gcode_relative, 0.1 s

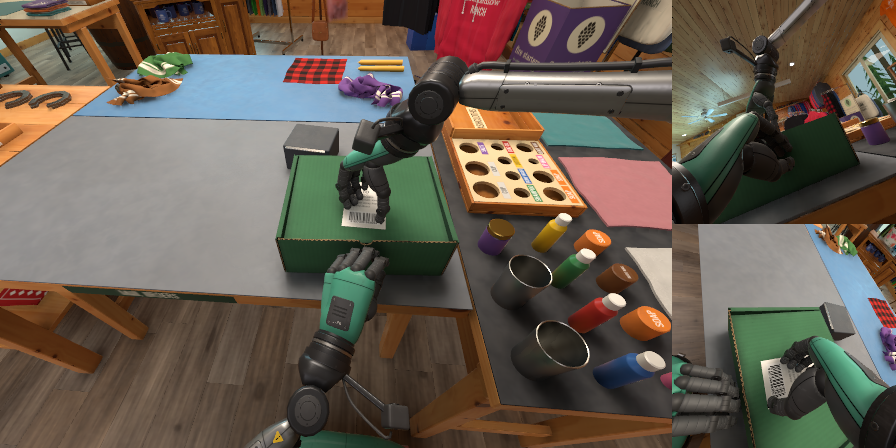R 490 -2 121, -20 -9 -98, 64 75 -19, 54, tips 15 12 124, 21 82 125, 4 80 124, -12 82 121, -28 84 109. L 405 -35 66, 80 -40 -45, -49 -2 -87, 7, tips 15 -36 125, 21 -58 125, 4 -58 125, -12 -59 122, -27 -61 109. Base. Head 6 40. Camera 148 8 469, 66 7 -75, 10 -100 -1

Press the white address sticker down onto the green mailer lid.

T1 G91 G1 X-3.5 Y-1.1 Z0.8 A0.3 B0.1 C1.2 S56.7
T2 G91 G1 X0.0 Y0.0 Z0.0 A0.0 B0.0 C0.0 S7.9
